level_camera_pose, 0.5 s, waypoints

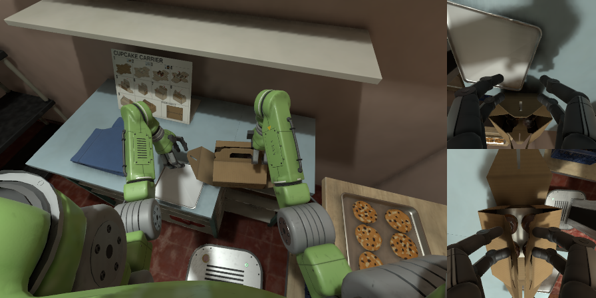R 131 607 368, 0 100 0, -6 0 -100, 44, tips 18 -36 137, 18 24 131, -18 24 131, -18 -26 131. L -179 661 388, 34 94 -3, 6 1 100, 60, tips 18 38 147, 18 -38 147, -18 -38 147, -18 37 147. Base. Head 8 57. Camera 758, 0 84 54, 100 0 0
R533652342500600500494500400044t500500500i500500500m500500500r500500500 L455665347534594497506501600060t500500500i500500500m500500500r500500500 B500500500 E500500

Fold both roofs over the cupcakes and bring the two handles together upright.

R533653342500600500494500400027t500515494i500498500m500498500r500505499 L464668346534594498506501600060r500501500
